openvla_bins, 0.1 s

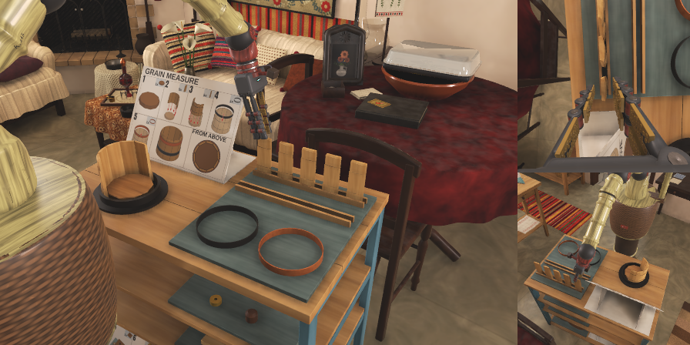R 14 -126 1375, 24 89 38, -52 45 -73, 32. Base. Camera 766, -1 -86 -51

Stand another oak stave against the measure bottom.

128 133 131 128 129 129 39 128 128 128
